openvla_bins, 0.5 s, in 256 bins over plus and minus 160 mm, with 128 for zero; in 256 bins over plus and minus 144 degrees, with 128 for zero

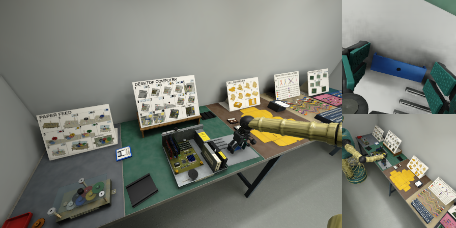R 456 240 883, 0 82 58, -92 22 -31, 92. Base. Head -10 35. Camera 726, 0 -82 -57

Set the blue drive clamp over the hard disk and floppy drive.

128 128 128 128 128 128 166 128 128 128 128 128
